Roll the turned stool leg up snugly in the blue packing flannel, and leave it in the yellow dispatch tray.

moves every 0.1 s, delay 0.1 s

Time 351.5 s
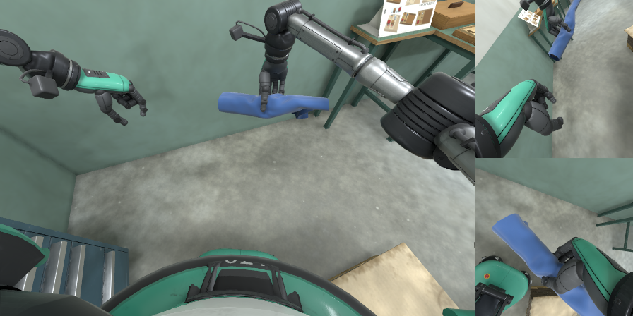C556 R522591359494582443508557582024t520518625i521561627m504554626r487553621l472551609e572543296 L431580339500600500425500434020t515478624i516428625m506457574r490459566l479461560e374535250 E504552

B502500497
hold
B501500499
B503500497
B504500495
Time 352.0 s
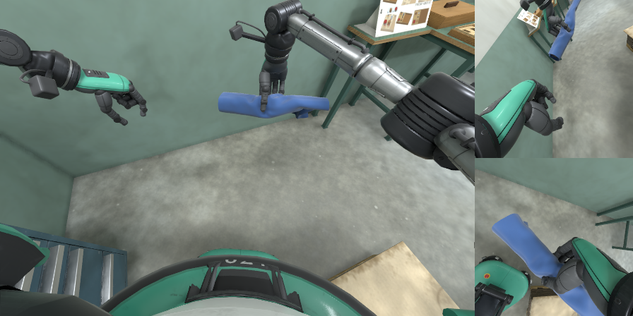C556 R522591359494582443508557582024t520518625i521561627m504554626r487553621l472551609e572543297 L431580339500600500425500434020t515478624i516428625m506457574r490459566l479461560e374535250 E504552

B505500494
B507500492
B508500490
B508500489
B509500489
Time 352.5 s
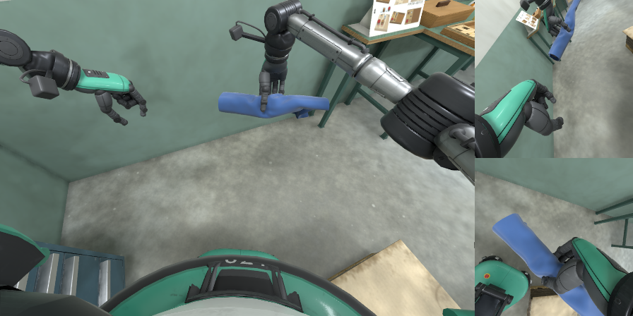C556 R522591359495582443508557582024t520518625i521561627m504553626r487553621l472551609e572543296 L431580339500600500425500434020t515478624i516428625m506457574r490459566l479461560e374535250 E504552

B510500488
B511500487
B511500487
B510500488
B509500488
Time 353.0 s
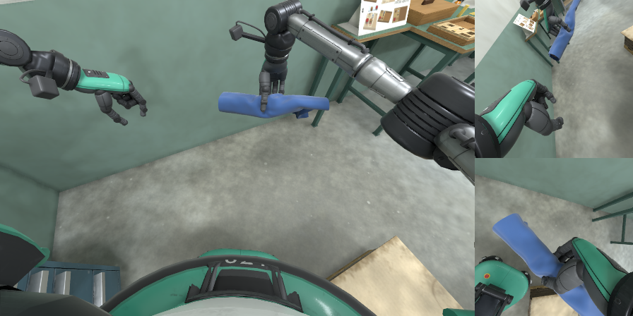C556 R522591359495582443508557582024t520518625i521561627m504553626r487553621l472551609e572543296 L431580339500600500425500434020t515478624i516428625m506457574r490459566l479461560e374535250 E504552

B509500489
B509500490
B508500491
B506500492
B504500494
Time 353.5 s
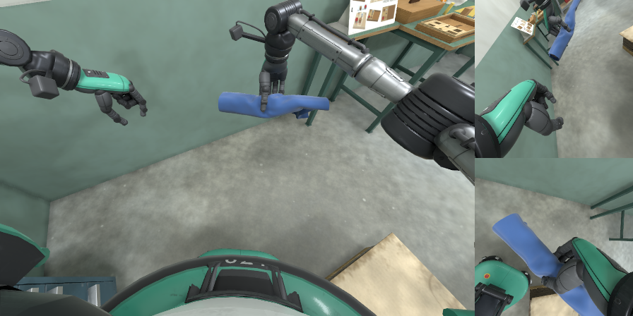C556 R522591359494582443508557582024t520518625i521561627m504553626r487553621l472551609e572543296 L431580339500600500425500434020t515478624i516428625m506457574r490459566l479461560e374535250 E504552

B503500496
hold
B501500499
B502500498
B503500496
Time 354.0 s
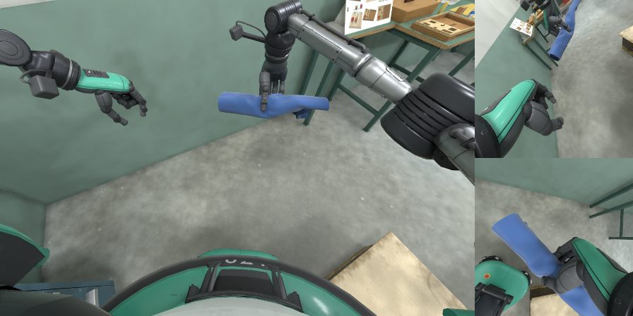C556 R522591359494582443508557582024t520518625i521561627m504553626r487553621l472551609e572543296 L431580339500600500425500434020t515478624i516428625m506457574r490459566l479461560e374535250 E504552

B504500495
B506500493
B507500492
B508500490
B509500489
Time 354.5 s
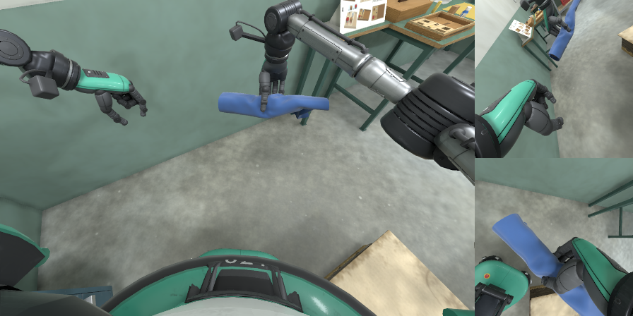C556 R522591359495582443508557582024t520518625i521561627m504553626r487553621l472551609e572543296 L431580339500600500425500434020t515478624i516428625m506457574r490459566l479461560e374535250 E504552

B510500488
B510500488
B510500487
B510500487
B510500488
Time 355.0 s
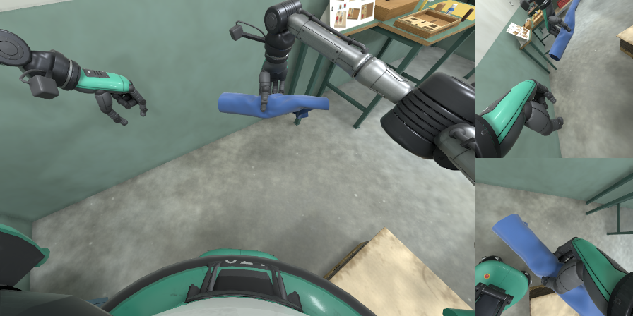C556 R522591359494582443508557582024t520518625i521561627m504554626r487553621l472551609e572543296 L431580339500600500425500434020t515478624i516428625m506457574r490459566l479461560e374535250 E504552

B510500488
B509500489
B508500490
B507500492
B506500493
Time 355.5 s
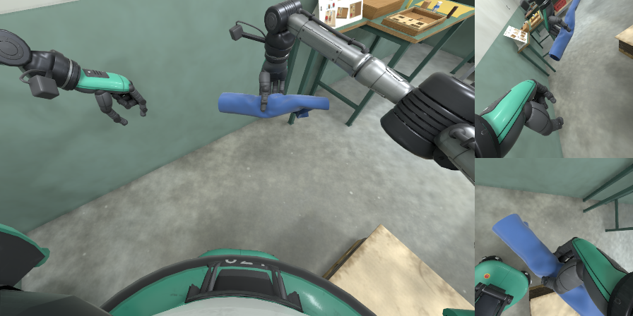C556 R522591359494582443508557582024t520518625i521561627m504554626r487553621l472551609e572543296 L431580339500600500425500434020t515478624i516428625m506457574r490459566l479461560e374535250 E504552

B504500495
B503500497
hold
B501500498
B501500497
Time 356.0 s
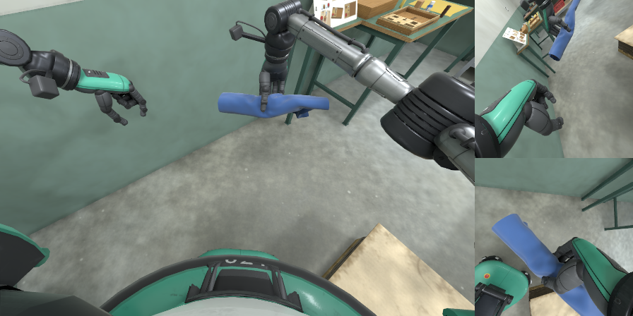C556 R522591359494582443508557582024t519518625i521561627m504553626r487553621l472551609e572543296 L431580339500600500425500434020t515478624i516428625m506457574r490459566l479461560e374535250 E504552

B503500496
B505500494
B507500492
B507500491
B508500490
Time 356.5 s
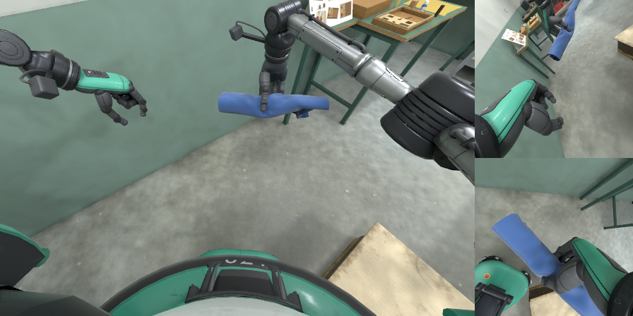C556 R522591359495582443508557582024t519518625i521561627m504553626r487553621l472551609e572543297 L431580339500600500425500434020t515478624i516428625m506457574r490459566l479461560e374535250 E504552

B509500489
B510500488
B510500487
B511500487
B511500488
